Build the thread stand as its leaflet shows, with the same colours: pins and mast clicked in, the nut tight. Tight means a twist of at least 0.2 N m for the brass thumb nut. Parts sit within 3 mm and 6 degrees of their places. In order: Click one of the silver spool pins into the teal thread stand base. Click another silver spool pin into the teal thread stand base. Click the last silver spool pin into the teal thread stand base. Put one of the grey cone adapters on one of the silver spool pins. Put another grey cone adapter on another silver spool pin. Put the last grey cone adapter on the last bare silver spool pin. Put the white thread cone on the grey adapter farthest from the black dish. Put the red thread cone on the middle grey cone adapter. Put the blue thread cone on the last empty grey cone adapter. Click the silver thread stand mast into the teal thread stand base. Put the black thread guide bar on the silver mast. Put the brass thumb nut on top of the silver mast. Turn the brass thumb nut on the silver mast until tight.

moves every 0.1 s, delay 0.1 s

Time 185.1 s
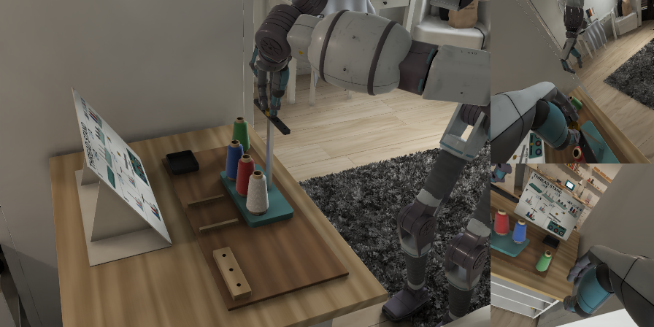C533 R524655612501600500402501480031t522532653i533584655m509584654e586548714 L517636520500600500521500402018t521462653i534424654m509424654e617587442

L501493500500474500500i500497500m500496500e515484483
L501496500500468500500t501502500e517479482
L500499500500465501500i500499500e516478483
L500501501501465501500i500499500
L500500501501466501500e509489491
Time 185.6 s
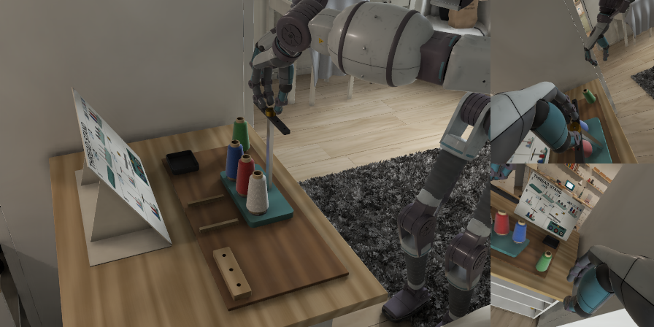C533 R524655612501600500402501480031t522532653i533584655m509584654e586548714 L517634520501600499563499422025t521465653i534420654m509419655e624579435

L500498500500466501500e505500496
L500500500500465501500
L500501500500465501500
L500499501500465501500
L500500501499465500500e487496512
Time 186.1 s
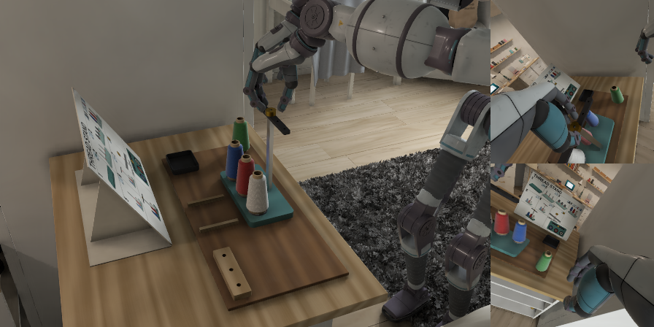C533 R524655612501600500402501480031t522532653i533584655m509584654e586548714 L517634520500600501597500475026t521465653i534419654m509419655e626577433

L499500501499464500500
L499499501499464500500e479496519
L500501500499465500500
L499500500499465500500e476498524
L499499501499464500500e475491528
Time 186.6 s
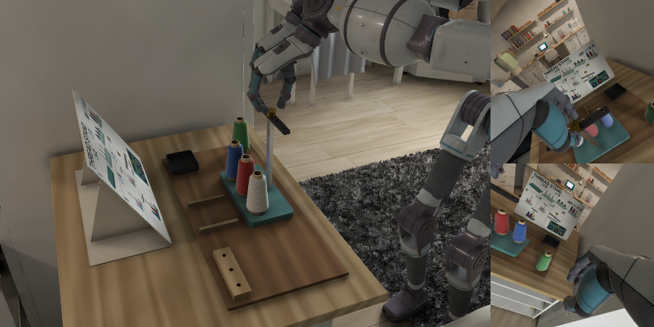C533 R524655612501600500402501480031t522532653i533584655m509584654e586548714 L518635520500600501593499538026t521465653i534419654m509419655e617576441

L500500501498465500500t500499500m500501500e475490530
L499504500498470500500t500495500i500504500m500505500
L499509501498477499500
L500508500499486499500t500496500i500504500m500505500
L500503499499495500500t500499500i500499500m500501500
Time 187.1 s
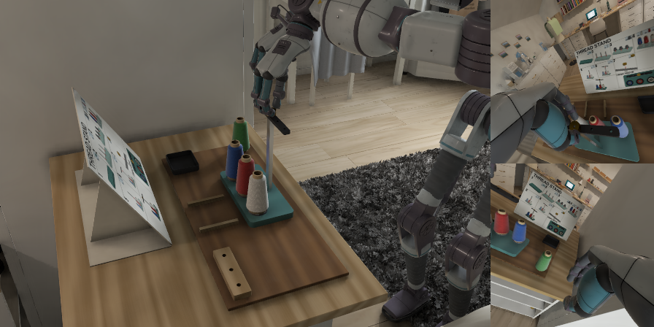C533 R524655612501600500402501480031t522532653i533584655m509584654e586548714 L517636521500600501558499581019t522462653i534422654m509423655e607576453

L501502500499506500500t501494498i499501499m500502498
L500501500499516500500t501489497i499504499m500504498e508493488
L500501500499525500500t501488497i499505499m500505498
L500500499500532500500t500489497i499506499m500506498
L500500499500535500500e524496473
